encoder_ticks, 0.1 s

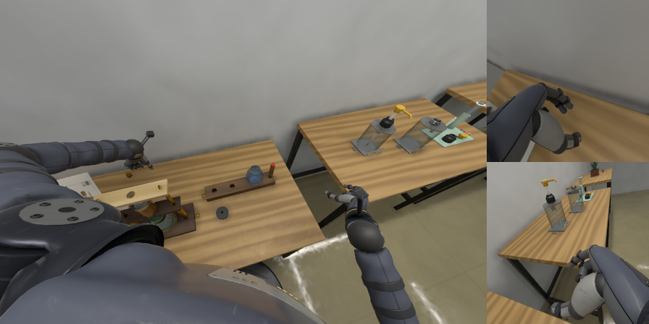R joints -8 27 -19 126 -14 -60 106, 499 -201 913, 60 48 -64, 62 -78 0, 46, tips 15 5 124, 15 88 126, 6 44 74, -10 40 66, -22 39 60. L joints 38 79 -79 78 47 -51 116, 391 654 780, 8 -10 -99, -3 -99 10, 42, tips 15 -18 124, 24 -75 125, 6 -75 125, -10 -40 66, -22 -39 60. Torso joints 750. Base. Camera 120 26 1452, 56 21 -80, 35 -94 0
1959,2355,1833,3480,1894,1365,3248,46,15,5,124,15,88,126,6,44,74,-10,40,66,-22,39,60,2485,2947,1144,2937,2585,1472,3372,42,15,-18,124,24,-75,125,6,-75,125,-10,-40,66,-22,-39,60,750,0,0,2048

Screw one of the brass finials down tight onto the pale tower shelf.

1958,2354,1833,3478,1893,1367,3249,46,15,5,124,16,88,126,6,44,73,-10,40,66,-21,39,60,2546,2939,1045,2835,2634,1509,3316,42,15,-18,124,24,-76,125,6,-75,125,-10,-40,66,-22,-39,60,750,0,0,2048
